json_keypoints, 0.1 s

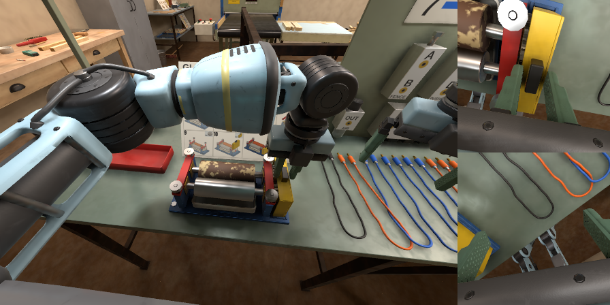R 434 -299 185, 0 -1 -100, -47 -88 1, 110. L 457 -102 115, 0 1 -100, -1 -100 -1, 26. Base. Head 6 46. Camera 205 8 430, 69 7 -72, 10 -100 0
{"right": {"points": [433.2, -298.1, 305.1, 464.3, -241.9, 184.7, 402.8, -356.5, 185.6]}, "left": {"points": [456.2, -102.6, 235.0, 456.6, -124.8, 114.9, 456.9, -78.6, 115.2]}, "base": [0.0, 0.0, 0.000], "head": [0.100, 0.800]}

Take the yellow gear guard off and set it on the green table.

{"left": {"points": [456.3, -102.3, 235.4, 456.8, -111.4, 115.3, 456.9, -91.4, 115.4]}}
